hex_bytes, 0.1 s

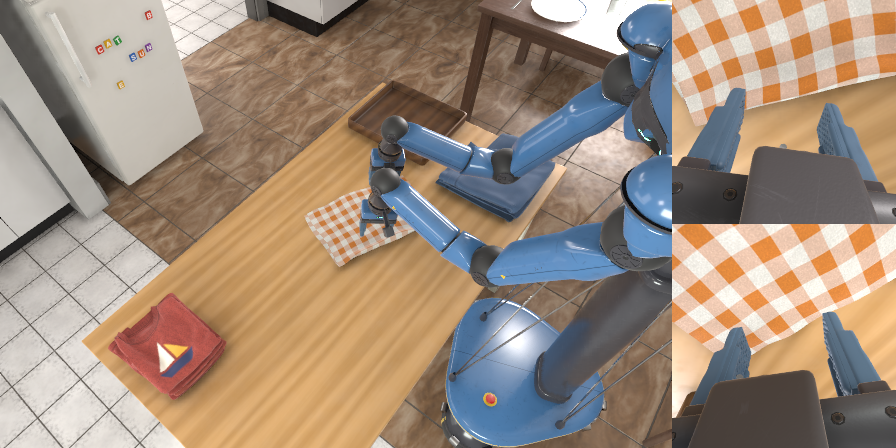R 118 1135 1015, -9 99 8, -99 -8 -6, 63. L 84 1135 820, -7 99 7, 100 7 1, 62. Base. Camera 1213, -2 80 60, 100 2 0

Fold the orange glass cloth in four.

7EB87382B82181B74A55981E8508147F37EC75755E800800800
